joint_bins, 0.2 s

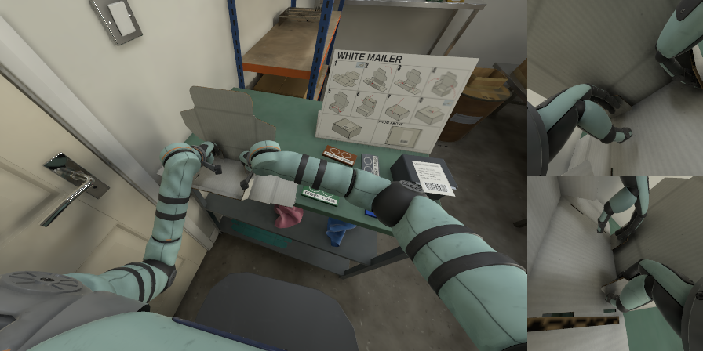R joints 74 10 -68 80 53 -70 57, 497 161 14, 16 0 -99, 65 75 10, 0, tips 11 33 102, 17 42 104, 3 44 104. L joints 17 13 6 124 34 -100 47, 498 284 39, 24 0 -97, -95 -18 -24, 39, tips 13 -14 104, 18 -65 105, 3 -65 106. Torso joints 236. Base. Camera 135 17 501, 57 15 -81, 21 -98 -3

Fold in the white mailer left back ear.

128 128 128 128 128 128 128 0 128 128 128 128 128 128 128 128 128 136 139 140 140 164 101 128 123 128 128 128 128 128 128 128 128 128 128 128 128 128
